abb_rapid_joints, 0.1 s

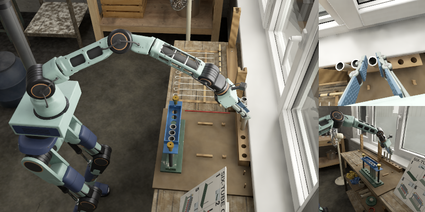R joints -23 65 -40 57 58 34 149, 853 74 969, 61 6 -79, 10 -100 0, 26. Torso joints 386. Base. Camera 637 -850 2017, -11 66 -74, 99 12 -4
MoveAbsJ [-22.7,64.9,-39.9,57.3,58.2,34.5,149.1], vmax, fine, tool0;
g_MoveTo 26.0;
Set_torso [386.2];
Set_base [0.0,0.0,0.0];

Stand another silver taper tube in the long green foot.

MoveAbsJ [-23.1,62.9,-41.6,56.5,56.6,37.3,151.1], vmax, fine, tool0;
g_MoveTo 18.3;
Set_base [0.0,0.2,0.0];
